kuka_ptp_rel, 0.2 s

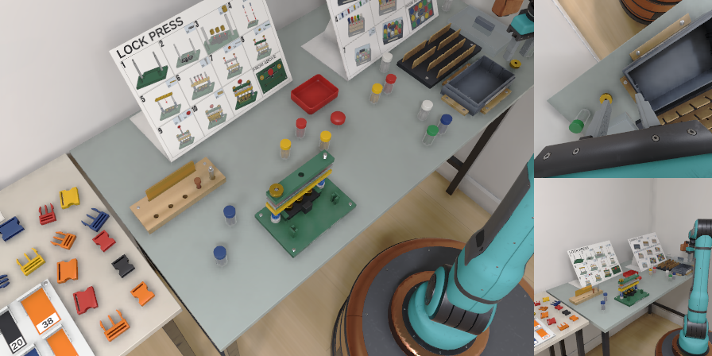R joints 81 7 103 0 71 -39, 168 -642 76, 0 1 -100, 66 75 1, 43. Camera 304 525 949, 26 -47 -84, -88 -48 0

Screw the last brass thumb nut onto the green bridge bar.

PTP_REL {A1 0.85, A2 1.54, A3 -0.50, A4 0.07, A5 -1.41, A6 -1.74}
